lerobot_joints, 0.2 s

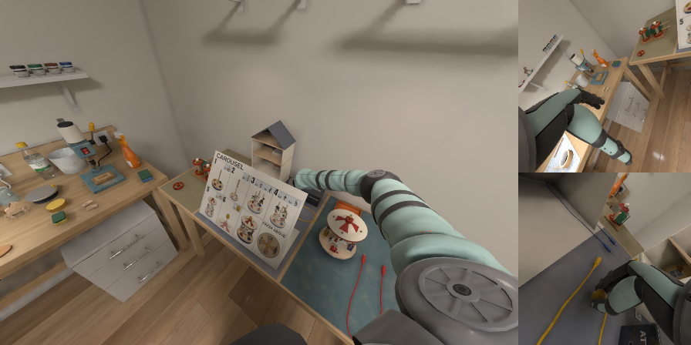R joints 60 57 -88 56 133 -26 -34, 577 -376 28, 0 0 -100, 90 44 0, 12, tips 12 25 105, 20 49 106, 6 50 106. L joints 87 112 -86 121 100 -57 49, 421 415 325, 0 0 -100, -100 0 0, 81, tips 13 10 103, 18 -89 104, 3 -90 105. Torso joints 332. Base. Camera 97 -35 654, 71 -33 -63, -40 -91 2
{"right_j1.pos": 59.7, "right_j2.pos": 57.5, "right_j3.pos": -88.3, "right_j4.pos": 56.5, "right_j5.pos": 133.2, "right_j6.pos": -25.8, "right_j7.pos": -33.6, "right_grip.pos": 15, "right_thumb_x.pos": 12.5, "right_thumb_y.pos": 24.7, "right_thumb_z.pos": 104.7, "right_index_x.pos": 20.0, "right_index_y.pos": 49.1, "right_index_z.pos": 105.8, "right_middle_x.pos": 5.7, "right_middle_y.pos": 49.8, "right_middle_z.pos": 105.6, "left_j1.pos": 86.7, "left_j2.pos": 111.9, "left_j3.pos": -85.6, "left_j4.pos": 120.6, "left_j5.pos": 100.2, "left_j6.pos": -56.6, "left_j7.pos": 49.1, "left_grip.pos": 100, "left_thumb_x.pos": 12.8, "left_thumb_y.pos": 10.4, "left_thumb_z.pos": 103.3, "left_index_x.pos": 17.8, "left_index_y.pos": -89.1, "left_index_z.pos": 104.2, "left_middle_x.pos": 3.5, "left_middle_y.pos": -89.6, "left_middle_z.pos": 105.2, "t1.pos": 332.0, "forward.pos": 0.0, "left.pos": 0.0, "turn_left.pos": 0.0}

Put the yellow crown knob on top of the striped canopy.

{"right_j1.pos": 62.7, "right_j2.pos": 59.5, "right_j3.pos": -92.1, "right_j4.pos": 59.5, "right_j5.pos": 134.6, "right_j6.pos": -24.9, "right_j7.pos": -32.6, "right_grip.pos": 0, "right_thumb_x.pos": 12.8, "right_thumb_y.pos": 30.1, "right_thumb_z.pos": 103.6, "right_index_x.pos": 19.2, "right_index_y.pos": 45.8, "right_index_z.pos": 104.9, "right_middle_x.pos": 5.6, "right_middle_y.pos": 47.3, "right_middle_z.pos": 104.7, "left_j1.pos": 86.7, "left_j2.pos": 111.9, "left_j3.pos": -85.6, "left_j4.pos": 120.5, "left_j5.pos": 100.2, "left_j6.pos": -56.5, "left_j7.pos": 49.1, "left_grip.pos": 100, "left_thumb_x.pos": 12.8, "left_thumb_y.pos": 10.4, "left_thumb_z.pos": 103.3, "left_index_x.pos": 17.8, "left_index_y.pos": -89.1, "left_index_z.pos": 104.2, "left_middle_x.pos": 3.5, "left_middle_y.pos": -89.6, "left_middle_z.pos": 105.2, "t1.pos": 332.1, "forward.pos": 0.0, "left.pos": 0.0, "turn_left.pos": 0.0}
